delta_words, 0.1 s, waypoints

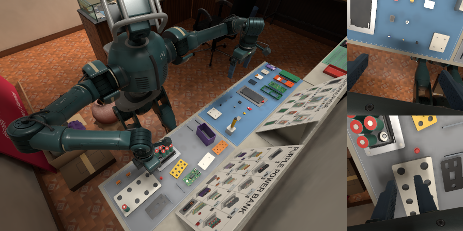R -96 666 259, 0 100 1, 66 1 -75, 28. L 308 543 690, 0 100 0, -75 0 -66, 110. Base. Camera 778, 0 79 61, 100 0 0

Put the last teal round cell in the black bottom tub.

R left 28 down 5 near 43 tipnear 1 L down 1 away 1 B500500500
